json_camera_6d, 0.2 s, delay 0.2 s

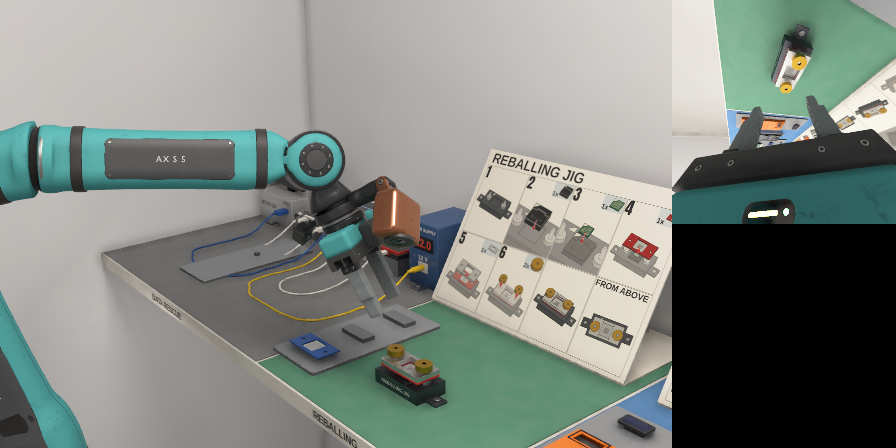R 67 108 1205, 45 89 11, 38 -30 87, 60. Camera 632, -4 -95 -31
{"arm": {"position": [0.067, 0.108, 1.205], "rotation": [-0.805, 0.352, 0.477, 0.385, -0.303, 0.872], "gripper": 0.060}}

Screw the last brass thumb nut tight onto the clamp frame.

{"done": true}
